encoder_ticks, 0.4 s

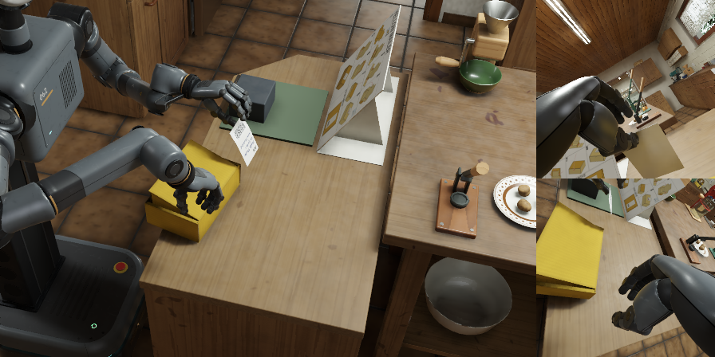R joints 63 85 -52 124 99 -63 3, 518 -184 996, -10 -10 -99, 61 78 -14, 30, tips 17 24 124, 26 70 125, 6 70 125, -15 70 121. L joints -2 33 -28 134 -27 -41 57, 544 125 1003, 75 -21 -63, -64 4 -77, 25, tips 17 -25 124, 25 -66 124, 6 -66 125, -14 -66 121. Torso joints 596. Base. Camera 861 -1195 2179, -12 69 -72, 98 21 4
2760,3016,1462,3457,3174,1328,2079,30,17,24,124,26,70,125,6,70,125,-15,70,121,2030,2425,1730,3576,1739,1576,2702,25,17,-25,124,25,-66,124,6,-66,125,-14,-66,121,596,0,0,2048

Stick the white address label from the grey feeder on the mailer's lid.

2761,3014,1461,3456,3175,1327,2079,30,17,24,124,26,70,125,6,70,125,-15,71,121,2030,2425,1730,3576,1739,1576,2702,25,16,-25,124,25,-67,125,6,-66,125,-14,-66,121,596,0,0,2048
